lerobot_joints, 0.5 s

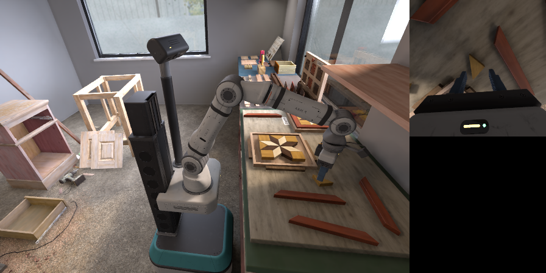R joints 12 20 88 0 72 -159, 588 -114 79, 1 0 -100, -55 -84 -1, 52. Torso joints 248. Base. Camera 247 -730 630, -15 83 -54, 99 14 -5
{"j1.pos": 12.4, "j2.pos": 20.3, "j3.pos": 87.6, "j4.pos": 0.3, "j5.pos": 71.6, "j6.pos": -159.3, "grip.pos": 47, "t1.pos": 248.3, "forward.pos": 0.0, "left.pos": 0.0, "turn_left.pos": 0.0}

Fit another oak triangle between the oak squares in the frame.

{"j1.pos": 12.4, "j2.pos": 21.0, "j3.pos": 86.8, "j4.pos": -0.1, "j5.pos": 71.8, "j6.pos": -160.1, "grip.pos": 47, "t1.pos": 248.3, "forward.pos": 0.0, "left.pos": 0.0, "turn_left.pos": 0.0}
